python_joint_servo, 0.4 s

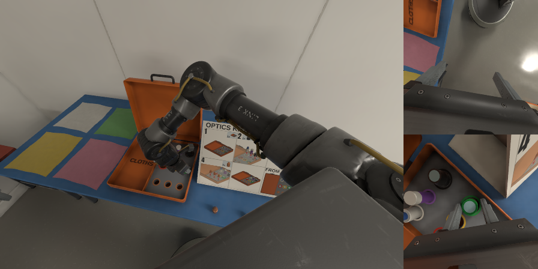R joints 91 -6 -132 92 -68 -4 81, 476 -115 37, 11 -33 -94, -95 -31 0, 44. L joints 147 51 -131 139 -70 27 -130, 361 340 345, 0 0 -100, -87 50 0, 110. Torso joints 788. Base. Head -26 49. Camera 121 -34 681, 59 -29 -75, -43 -90 0
right.servo_j([1.593, -0.108, -2.298, 1.613, -1.187, -0.068, 1.413])
right.gripper.move(0.044)
left.servo_j([2.574, 0.888, -2.282, 2.425, -1.214, 0.477, -2.262])
left.gripper.move(0.110)
torso.move(0.788)
base.move(0.000, 0.000, 0.000)
head.move(-0.450, 0.851)

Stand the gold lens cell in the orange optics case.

right.servo_j([1.699, -0.138, -2.254, 1.673, -1.227, 0.004, 1.424])
left.servo_j([2.576, 0.888, -2.281, 2.424, -1.215, 0.479, -2.263])
